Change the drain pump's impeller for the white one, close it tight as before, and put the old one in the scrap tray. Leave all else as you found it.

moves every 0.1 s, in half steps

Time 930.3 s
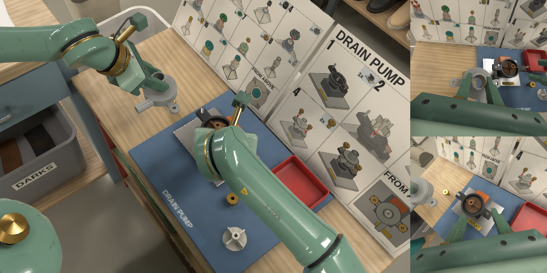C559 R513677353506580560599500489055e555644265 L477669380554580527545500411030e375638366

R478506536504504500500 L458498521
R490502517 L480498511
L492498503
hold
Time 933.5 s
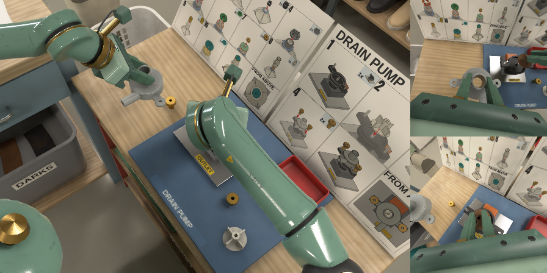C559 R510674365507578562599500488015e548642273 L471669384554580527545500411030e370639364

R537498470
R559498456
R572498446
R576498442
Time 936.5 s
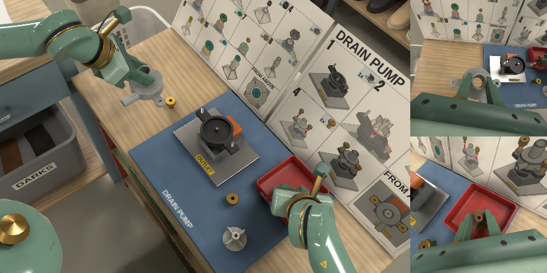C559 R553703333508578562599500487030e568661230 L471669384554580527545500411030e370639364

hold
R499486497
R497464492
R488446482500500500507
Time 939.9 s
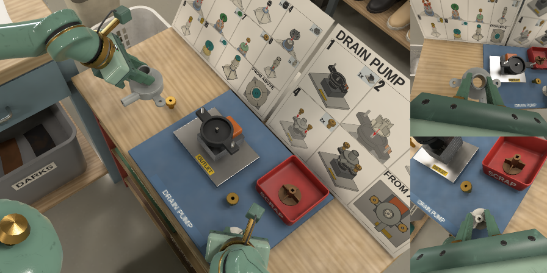C559 R521703308507585553599500487015e569659229 L471669384554580527545500411030e370639364

hold
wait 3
R498484499
R499468497
R499458497
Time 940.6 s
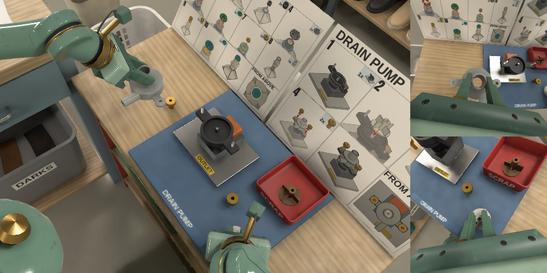C559 R521700308507585553599500487015e569658229 L471669384554580527545500411030e370639364

R499456497
R500462500
R500474500
R500486500
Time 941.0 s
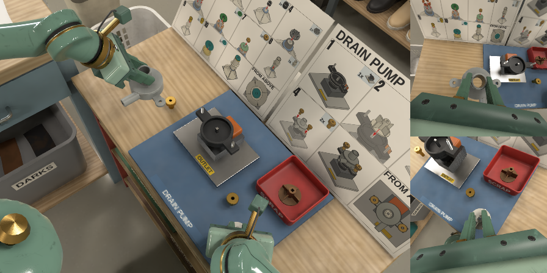C559 R521693308507585553599500487015e570653230 L471669384554580527545500411030e370639364

hold
hold
hold
R495488515
R491476535
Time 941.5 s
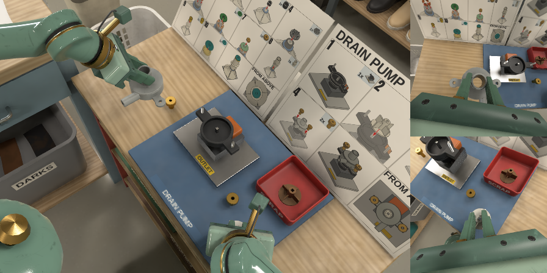C559 R521691309507585553599500487015e569653231 L471669383554580527545500411030e370639364

R488464556
R486454571
R485448579
R483448582
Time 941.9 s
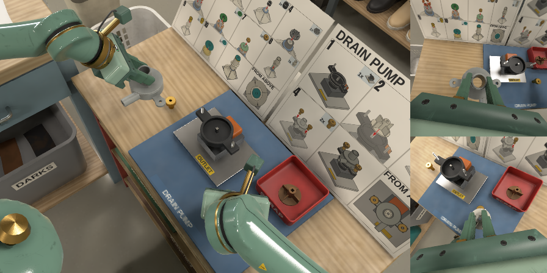C559 R518683324507585552599500487015e566648246 L471669384553580527545500411030e370639364

R483452582
R483458584502498501500
R482470590
R483482593
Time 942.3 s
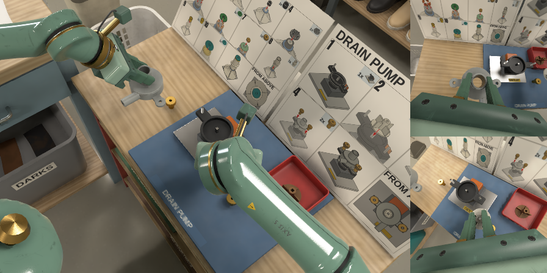C559 R514674342506585552599500488015e558642261 L471669384553580527545500411030e370639364

R482492595
R482496590
R486508572
R491518551
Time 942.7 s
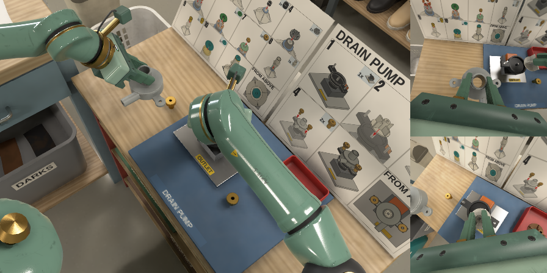C559 R511674361506585552599500488015e547641274 L471669384553580527545500411030e370639364

R495526526
R499528508
R503518499
hold
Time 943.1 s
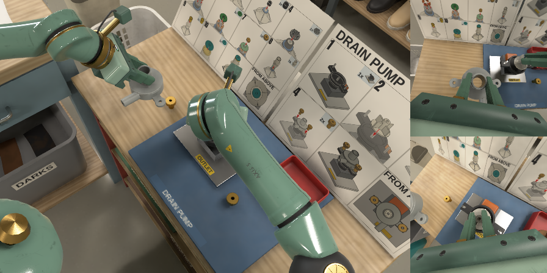C559 R510679365507585553599500488015e545645276 L471669384554580527545500411030e370639364

hold
hold
hold
R500506500500510500500
R500512500500520500500e493492506
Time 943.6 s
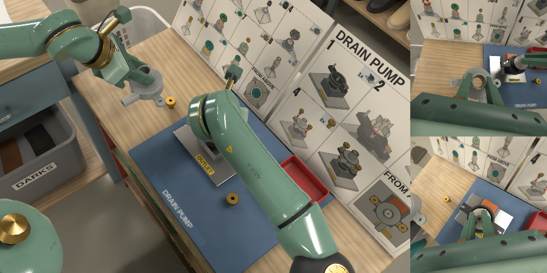C559 R511680365508585552599500485015e545645276 L471669384554580527545500411030e370639364

R500514500500518500500e494488504
R499512497500510500500e497492501
R499516497e500502500
R501518498
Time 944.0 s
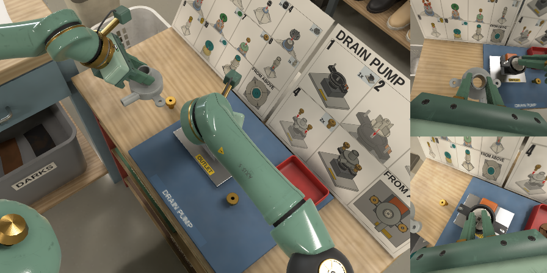C559 R511683365512585552597500477015e544643277 L471669384554580527545500411030e370639364

R501516498
R501514498
hold
hold
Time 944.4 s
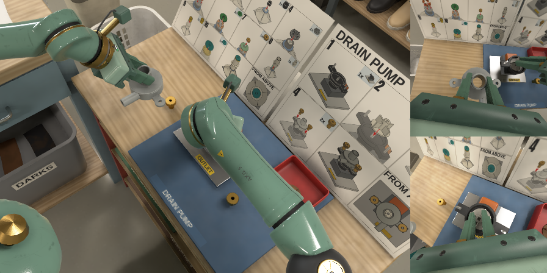C559 R511686365512584552597500477015e544645276 L471669383554580527545500411030e370639364

hold
R501504498500500500515
hold
hold
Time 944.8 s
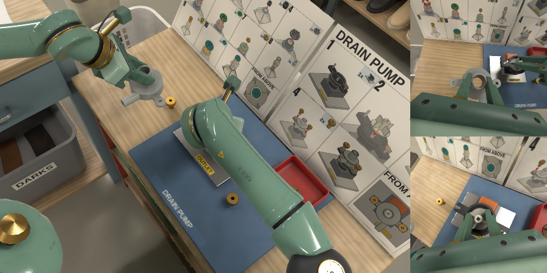C559 R511687365513585552597500477030e544645276 L471669384554580527545500411030e370639364

hold
R497488497500500500503
R497470492
R502456477500500500505 L512498492
